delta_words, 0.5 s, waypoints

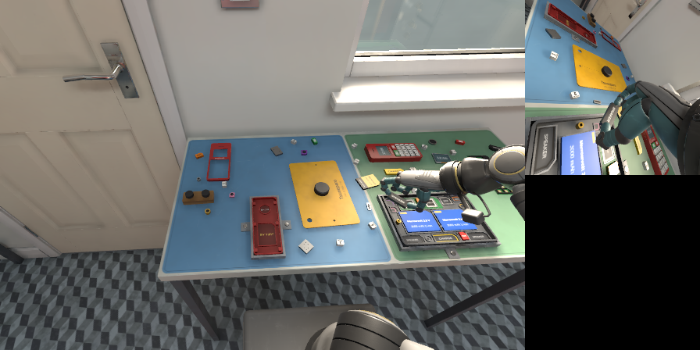R 307 474 347, -5 100 6, -76 -8 65, 25, tips 13 14 91, 13 65 91, 5 38 53. Base. Head -3 48. Camera 1326, 0 74 67, 100 0 0

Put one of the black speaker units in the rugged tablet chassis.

R right 24 down 15 near 71 ccw 41 tipleft 2 close 15t500505499i500495499m500500500 E499500
